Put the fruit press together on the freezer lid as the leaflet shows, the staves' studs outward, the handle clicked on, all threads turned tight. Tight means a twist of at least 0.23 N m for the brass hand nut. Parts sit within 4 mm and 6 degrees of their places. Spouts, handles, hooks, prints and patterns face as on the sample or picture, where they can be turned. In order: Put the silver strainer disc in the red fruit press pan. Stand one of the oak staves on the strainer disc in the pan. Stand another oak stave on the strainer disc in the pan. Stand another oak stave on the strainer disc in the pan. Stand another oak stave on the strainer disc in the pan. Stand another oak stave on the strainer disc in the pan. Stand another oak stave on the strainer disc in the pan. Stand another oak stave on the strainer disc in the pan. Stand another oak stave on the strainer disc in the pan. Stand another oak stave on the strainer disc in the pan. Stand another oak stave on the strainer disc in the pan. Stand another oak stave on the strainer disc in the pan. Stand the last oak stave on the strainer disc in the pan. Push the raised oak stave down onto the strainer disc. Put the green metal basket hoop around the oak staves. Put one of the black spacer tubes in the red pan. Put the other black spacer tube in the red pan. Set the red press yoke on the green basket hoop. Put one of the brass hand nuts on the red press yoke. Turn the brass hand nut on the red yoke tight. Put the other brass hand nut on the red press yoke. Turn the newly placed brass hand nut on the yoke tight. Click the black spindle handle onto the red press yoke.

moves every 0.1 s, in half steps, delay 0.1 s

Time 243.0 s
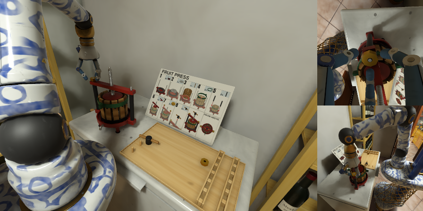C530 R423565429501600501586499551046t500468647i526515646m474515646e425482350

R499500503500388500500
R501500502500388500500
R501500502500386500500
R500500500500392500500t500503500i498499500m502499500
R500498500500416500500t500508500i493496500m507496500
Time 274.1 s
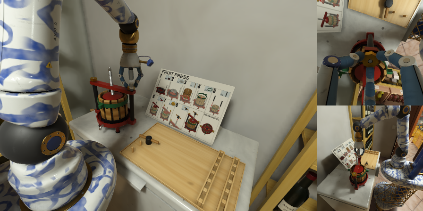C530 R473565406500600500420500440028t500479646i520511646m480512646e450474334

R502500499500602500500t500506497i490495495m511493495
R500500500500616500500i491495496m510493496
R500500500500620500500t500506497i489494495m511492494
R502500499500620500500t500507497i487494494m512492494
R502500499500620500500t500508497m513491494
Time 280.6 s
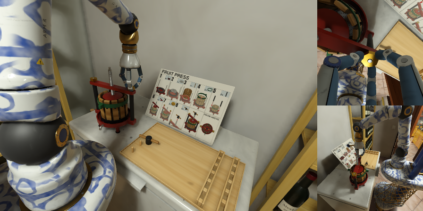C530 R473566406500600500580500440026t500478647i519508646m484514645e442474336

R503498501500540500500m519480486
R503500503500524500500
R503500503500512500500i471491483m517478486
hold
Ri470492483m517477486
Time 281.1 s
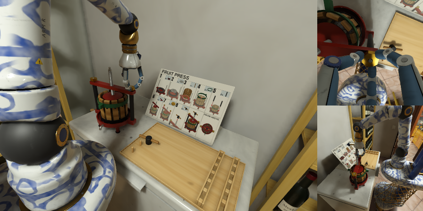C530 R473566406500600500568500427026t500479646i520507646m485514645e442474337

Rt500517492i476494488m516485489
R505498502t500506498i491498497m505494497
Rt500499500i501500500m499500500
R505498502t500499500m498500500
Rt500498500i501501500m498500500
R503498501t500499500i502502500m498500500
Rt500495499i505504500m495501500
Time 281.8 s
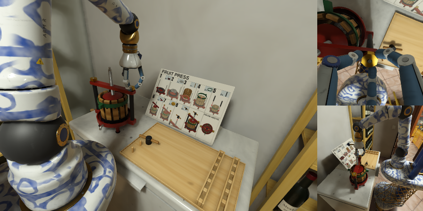C530 R473566406500600500567500426032t500475647i522508647m482516646e442474337

Rt500492499i506506500m490502500
Ri505506500m491501500
Rt500496500m494500500
R500498500t500498500i502504500m497500500
R500488500t500498500i503503500m497501500
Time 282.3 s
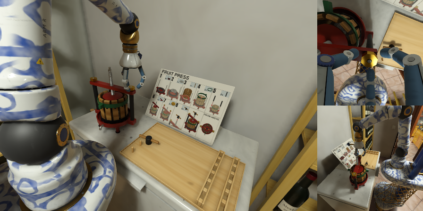C530 R473566406500600500567500426048t500467646i528515647m473517646e442474337

R500474500
R501450497500496500500
R504434494500490500500
R515442482500466500500
R525464469500438500500
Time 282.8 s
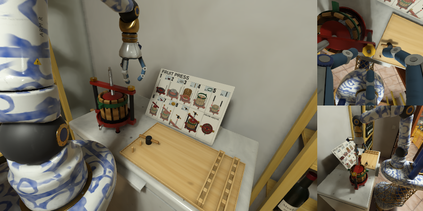C530 R475553404500600500576500434053t500465646i531517647m470518646e442472331

R531502463500422500500
R534536460500414500500
R536554459500412500500
R536556459499412498500
R535554457499412498500
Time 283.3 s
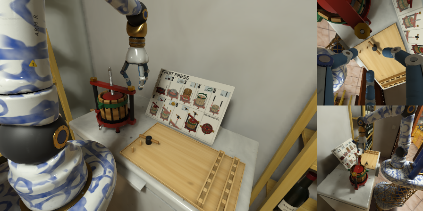C530 R484561394500600501600500505054t500465646i531517647m470518646e445471327

R535554457500412500500
R534554460500412500500
R534560460500412500500
R533576462499418498500
R530598465499426498500e518514542
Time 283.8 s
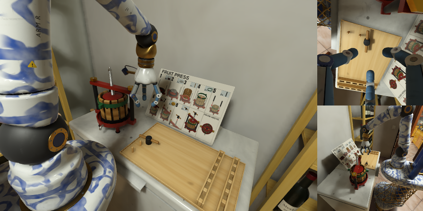C530 R493578383500600500567500574054t500465646i531517647m470518646e449472329

R521614475500448500500e523522562
R510618486500470500500
R504606494502486499500
R501588497
R500558500
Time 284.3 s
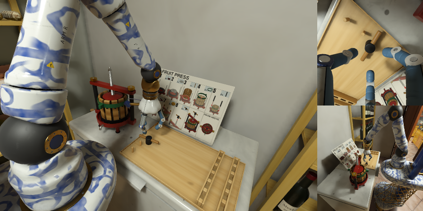C530 R496606379500600500544500590054t500465646i531517647m470518646e457480346

R498534501
R500516500
hold
hold
hold
hold
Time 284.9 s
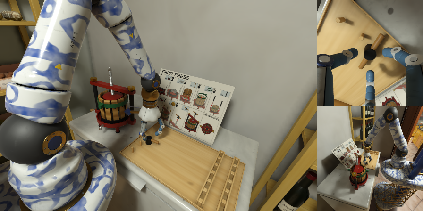C530 R496611379500600501544499590054t500465646i531517647m470518646e459482349

R500514500500502500500
R500528500t500502500i497499500m501499500
R500534500t500508500i492496500m506496500
R502532499t500511500i489494500m509494500
R500520500t500511500i489494500m509494500
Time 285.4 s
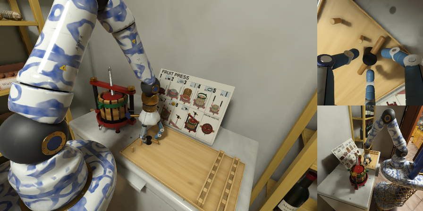C530 R496618379500600500545500589041t500472646i525514647m474515646e462485353

R500506500t500509500i494497500m510494500
Rt500504500i495497500m504498500
Rt500499500i499500500m504497500
Rt500506498i492495497m507496497
Rt500516493i481489489m518489490
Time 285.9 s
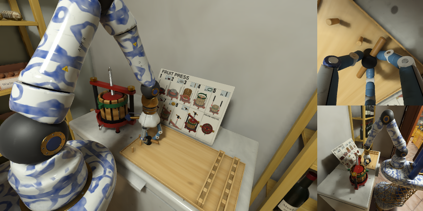C530 R496618379500600501545499589029t500477647i519511647m480512647e462486353

Rt500525487i472484481m528484481
Rt500525487i474483481m527483481
R500498500t500519491i482487489m519487489
R500488500t500517492i483487490m517488490
R500474500m517487490
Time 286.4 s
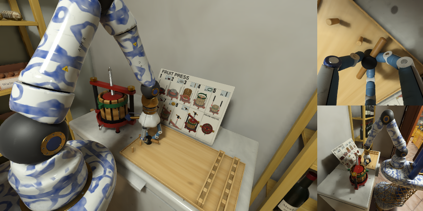C530 R496618379500600501545499589023t500479646i515511645m484511645e462485352

R500448500
R500424500
R497398499497500499500t500519491i481486488m519486489
R490382502t500521489i479485486m521485486
R472376504498500501500t500523488i477483484m524483484
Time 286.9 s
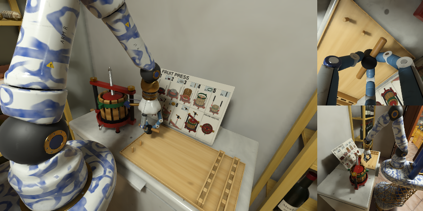C530 R495596379501600500545500589023t500479646i515510645m484511645e452476339

R453382507t500524487i476483483m525483483
R437402509496498501500
R427418517494498502500m524483483
R420422532494498502500
R418418548
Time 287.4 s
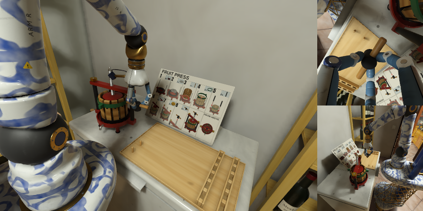C530 R478570383500600498544502590023t500479646i515510645m484511645e444470320

R421414562497498503500i477483484m523483484
R426412570499498503500
R431414577499496503500
R434416580
R437416583
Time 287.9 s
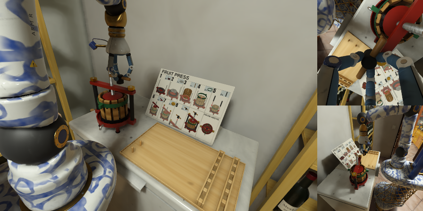C530 R460547402499600497542503591023t500479646i515510645m484511645e442471325

R438422581501498502500
R445446570i478482484
R457476557
R475502535500498500500
R490518514
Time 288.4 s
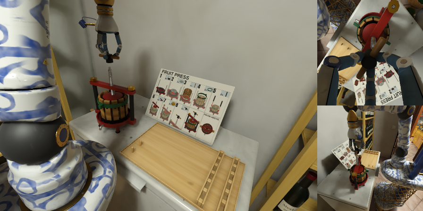C530 R448536418499600496541504591023t500479646i515510645m484511645e439475339

R498516501
Rt500521489i481484487m519484487
Rt500517492i486486491m514486491
hold
R500500500t500518491
R501506502501502502500t500519491
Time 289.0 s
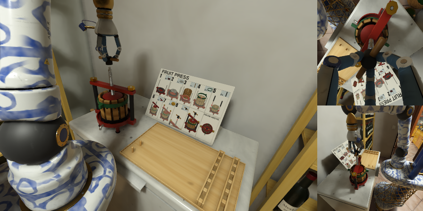C530 R448538418499600497541503591023t500478646i515509645m483510645e439475339

R499512503500504504500
R501516502
R501518502499502503500
R500518500
R500518500
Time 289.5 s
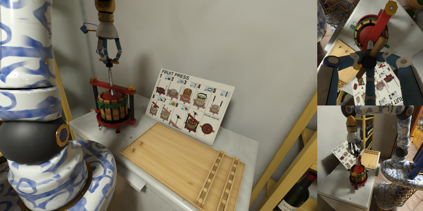C530 R447542418497600496543505590023t500478646i515509645m483510645e440475340

R500518500
R499516498
R499516498
R500520500t500522488i483484488m517485489
R500524500t500522489i476486484m524486485
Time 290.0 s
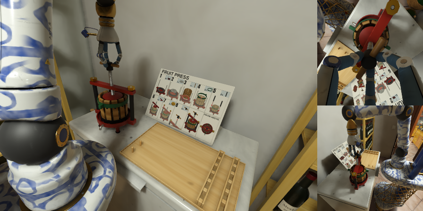C530 R448545418497600497543504590023t500479646i515510645m484510645e440475340

R500526500t500525486i473484480m527484481
Rt500528485i470482478m530482478
Rt500529483i469480475m532480475
Rt500531482i467479473m533479474
Rt500531481i466479472m534479472
hold
R501516502
R501508502
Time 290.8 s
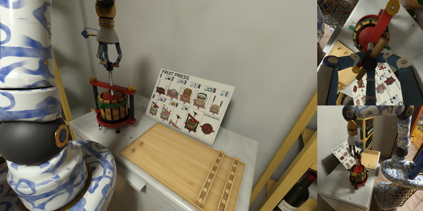C530 R447545418496600497543504590022t500480645i514510644m485511644e440475340

R500502500
R500496500
R500494500
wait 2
R500498500t500517492i481488488m519488488
R500500500t500500499i499500500m501500500
Rt500499500i501500500m499500500
R500498500t500499500i501501500m499501500
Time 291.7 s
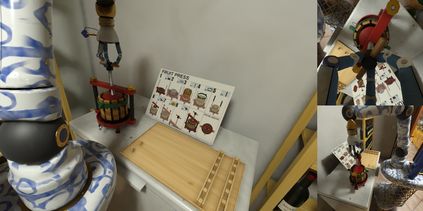C530 R447545418497600496543505590025t500478646i515511645m483512645e440475340

R500490500t500499500i501501500m499501500
R500474500t500498500i502501500m499501500
R501448497t500491500i510504500m491504500
R504430494t500489500i512505501m489505501
R515426471i511505501m490504501
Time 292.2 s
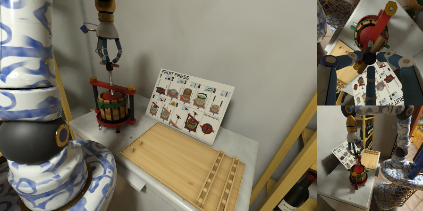C530 R448537418497600496543505590037t500472646i521514645m478514645e440475339

R528432443m494502501
R539458415t500499501
R545484402i502500501
R544500407
R538502420
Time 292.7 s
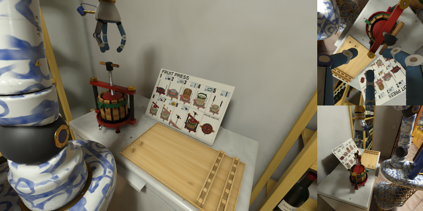C530 R456526400496600497543504590053t500465647i530518646m471517646e442470320

R526502443
R515500467
R508500486
hold
R502500499
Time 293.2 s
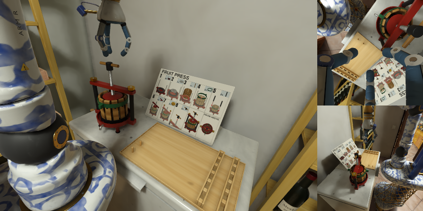C530 R461526389496600497543505590053t500465647i530517647m471517646e442469313

hold
hold
hold
hold
hold
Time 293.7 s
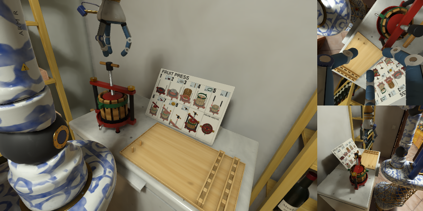C530 R461526389496600496543505590053t500465647i530517647m471517646e442469313

hold
hold
hold
hold
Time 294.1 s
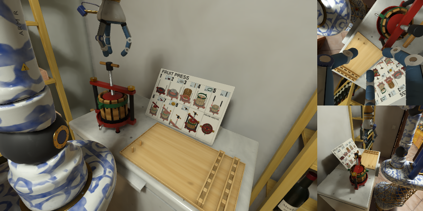C530 R461526389496600496543505590053t500465647i530517647m471517646e442469313

hold
R500500500
done
